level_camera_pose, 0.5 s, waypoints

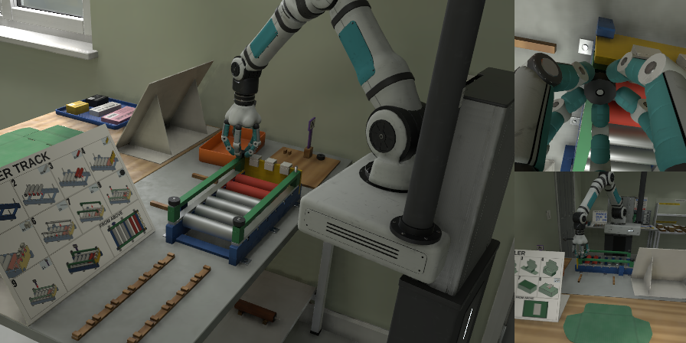R -3 635 1507, 0 100 0, 36 0 -93, 28, tips 0 -22 147, 22 -7 146, 13 18 146, -13 18 147, -20 -6 147. Base. Camera 756, 3 42 91, 100 -7 0
R499659627500600500536500407028t500500500i500500500m500500500r500500500l500500500 B500500500

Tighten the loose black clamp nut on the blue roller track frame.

R499659627500600500450500413008t500523487i471510481m482476481r518475480l530509479
